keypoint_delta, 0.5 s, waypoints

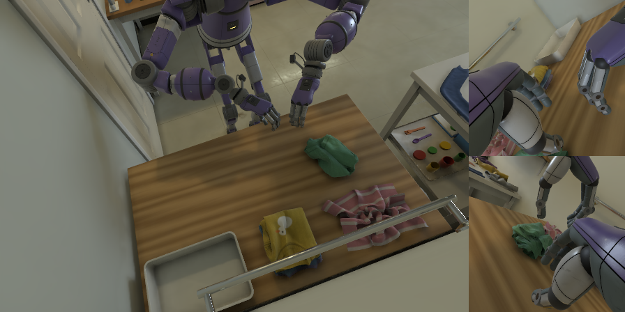R 48 795 593, 36 90 -24, 76 -43 -49, 37, tips 14 21 124, 21 73 125, 4 73 125, -13 74 122. L 137 734 561, -3 95 -30, 45 28 85, 45, tips 15 -18 124, 21 -77 125, 4 -79 125, -12 -80 122. Base. Camera 872, -10 86 50, 99 11 0

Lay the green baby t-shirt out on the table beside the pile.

R517509484523493484521473480t501497500i500501500m500502500r500502500 L559524551474495458502463451t500503500i500500500m500501500r500502500
